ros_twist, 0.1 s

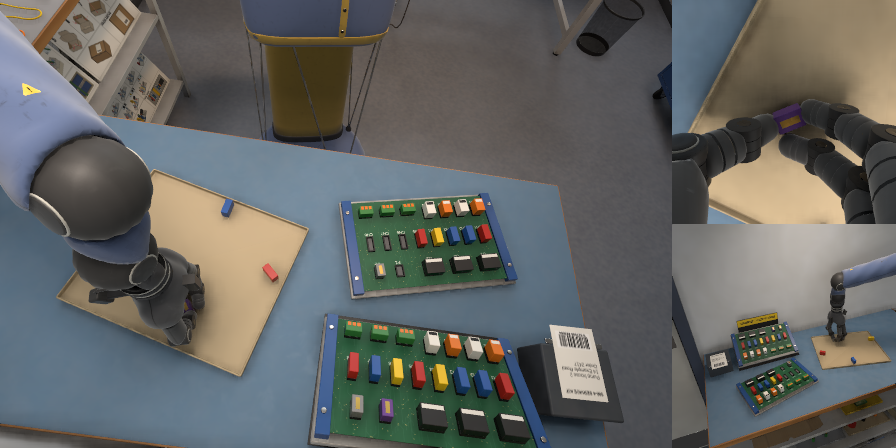R 835 -298 31, 1 -1 -100, -100 -5 -1, 7, tips 0 -16 174, 15 22 178, -15 7 173. Camera 986 -111 657, -42 13 -90, 12 99 9

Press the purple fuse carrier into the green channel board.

twist: {linear: {x: 0.002, y: 0.000, z: 0.039}, angular: {x: 0.00, y: 0.00, z: 0.00}}
gripper: {position: 0.000}
thumb: {thumb_x: 0.000, thumb_y: 0.005, thumb_z: 0.011}
index: {index_x: 0.000, index_y: 0.000, index_z: 0.000}
middle: {middle_x: 0.000, middle_y: 0.000, middle_z: 0.000}
